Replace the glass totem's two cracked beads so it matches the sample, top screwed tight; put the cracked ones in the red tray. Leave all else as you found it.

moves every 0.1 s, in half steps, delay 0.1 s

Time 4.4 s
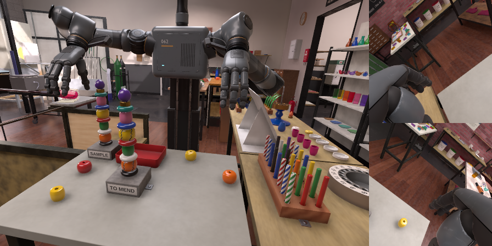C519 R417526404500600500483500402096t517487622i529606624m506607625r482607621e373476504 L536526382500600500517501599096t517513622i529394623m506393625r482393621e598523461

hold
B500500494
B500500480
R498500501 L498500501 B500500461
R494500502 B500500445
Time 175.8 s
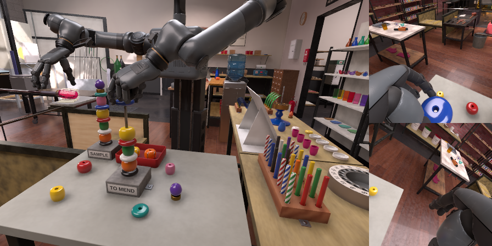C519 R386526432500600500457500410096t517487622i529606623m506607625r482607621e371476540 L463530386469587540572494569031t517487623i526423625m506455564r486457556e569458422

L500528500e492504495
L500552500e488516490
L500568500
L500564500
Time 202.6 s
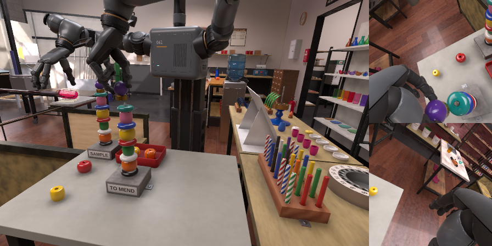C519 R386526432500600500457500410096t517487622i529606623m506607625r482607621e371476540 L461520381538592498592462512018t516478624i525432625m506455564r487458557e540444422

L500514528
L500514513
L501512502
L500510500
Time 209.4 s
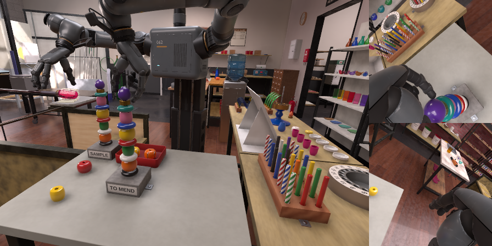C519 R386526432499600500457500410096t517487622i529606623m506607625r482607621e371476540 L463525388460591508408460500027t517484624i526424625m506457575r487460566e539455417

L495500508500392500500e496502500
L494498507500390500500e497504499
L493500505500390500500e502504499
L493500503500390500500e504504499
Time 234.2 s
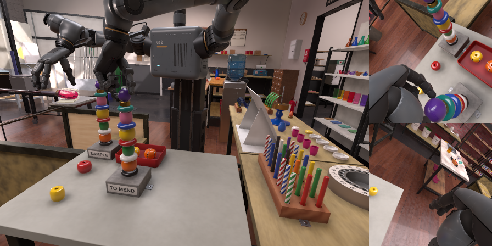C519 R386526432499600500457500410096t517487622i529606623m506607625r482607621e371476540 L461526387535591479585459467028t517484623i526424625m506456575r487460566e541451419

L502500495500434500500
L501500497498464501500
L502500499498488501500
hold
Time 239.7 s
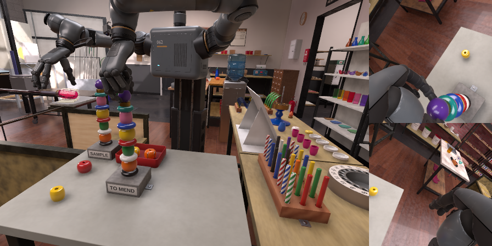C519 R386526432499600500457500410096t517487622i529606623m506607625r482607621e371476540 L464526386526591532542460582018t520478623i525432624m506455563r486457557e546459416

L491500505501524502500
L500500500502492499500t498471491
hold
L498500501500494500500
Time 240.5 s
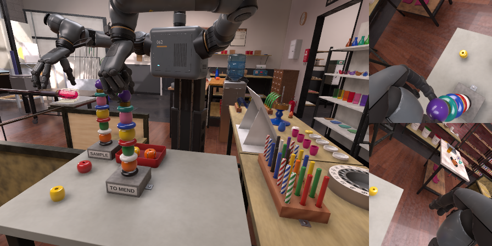C519 R386526432499600500457500410096t517487622i529606623m506607625r482607621e371476540 L463526386527591530544461580017t517477623i525432624m506455563r486457557e546459416

L500496500t500501500i500499500
Lt500502500i500499500
R501500502 L498496501t500502500i500499500
L498494501t500502500i500498500
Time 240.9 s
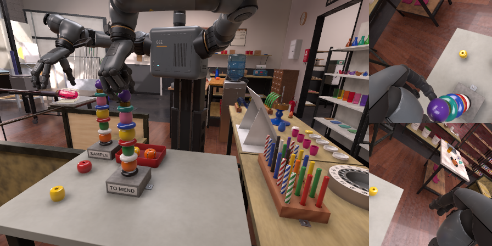C519 R386526432500600500457500410096t517487622i529606623m506607625r482607621e371476539 L463525385527591530545460580020t516479623i526430625m506455563r486457557e546459416

L499486503t501507500i501492500m500501504r500501503
L501476502t500512500i501486500m500500506r500501505
L503462501t500513500i501486500m500499507r500501505
L505452502i501492500m500500506r500501506
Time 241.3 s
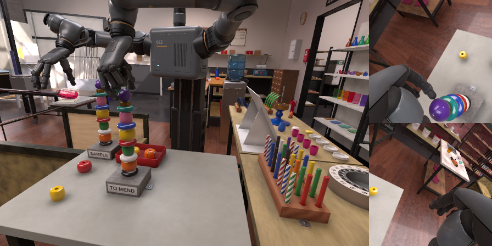C519 R386526432500600500457500410096t517487622i529606623m506607625r482607621e371476540 L463522386527591530545460580030t517486623i526422625m506456566r487458559e546458416

L511446511t500504500i500497500m500501505r500501505
L518448525i500499500m500501504r500501504
L531460542
L541472553m500500502
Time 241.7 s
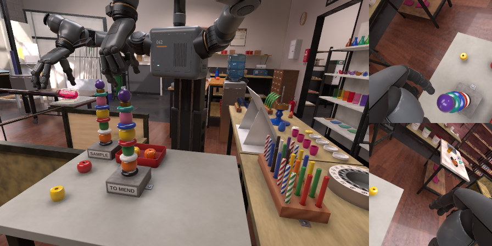C519 R386527432500600500457500410096t517487622i529606623m506607625r482607621e371476540 L465512388527591530545460580043t516494623i527414625m506456573r487460566e550454418

L545482558
L542484555502500499500
L530488540
L518492525
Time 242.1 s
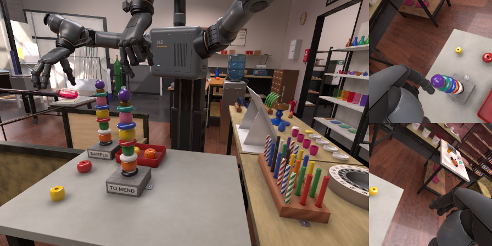C519 R386526432500600500457500410096t517487622i529606623m506607625r482607621e371476540 L475507400527592530545461580043t516494623i527414625m506456575r487460566e561451421

L509498512e509492507
L503500503
hold
R500498500
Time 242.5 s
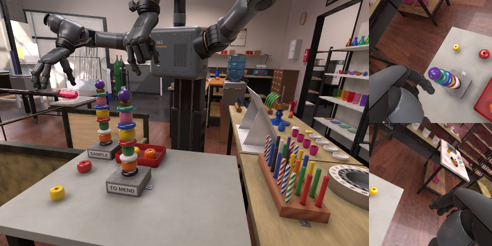C519 R386527432500600500457500410096t517487622i529606623m506607625r482607621e371476540 L477506403527591530545460580043t516494623i527414625m506456575r487460566e564449423

hold
hold
hold
hold
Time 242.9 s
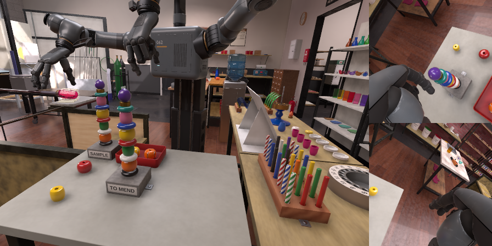C519 R386526432499600500457500410096t517487622i529606623m506607625r482607621e371476540 L477506403527591530545460580043t516494623i527414625m506456575r487460566e564449423

hold
hold
hold
hold
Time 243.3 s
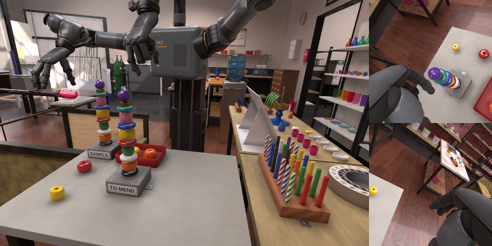C519 R386526432500600500457500410096t517487622i529606623m506607625r482607621e371476540 L477506403527591531545460580043t516494623i527414625m506456575r487460566e564449423

done
